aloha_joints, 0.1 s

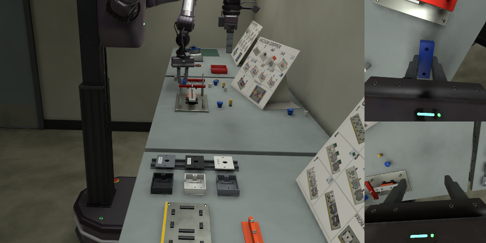R joints 147 45 -145 94 -79 36 129, 494 -350 1156, 0 0 -100, -10 -100 0, 79. L joints 103 28 -124 128 -60 -8 -75, 315 101 908, 0 0 -100, -98 -18 0, 25. Torso joints 784. Base. Camera 341 -1742 1390, -1 93 -36, 100 2 2
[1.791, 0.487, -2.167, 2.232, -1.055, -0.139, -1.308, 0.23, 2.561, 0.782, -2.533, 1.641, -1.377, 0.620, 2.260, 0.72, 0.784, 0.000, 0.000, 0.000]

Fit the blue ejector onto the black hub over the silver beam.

[1.826, 0.476, -2.125, 2.239, -1.086, -0.084, -1.289, 0.00, 2.559, 0.781, -2.533, 1.639, -1.376, 0.620, 2.259, 0.72, 0.784, 0.000, 0.000, 0.000]
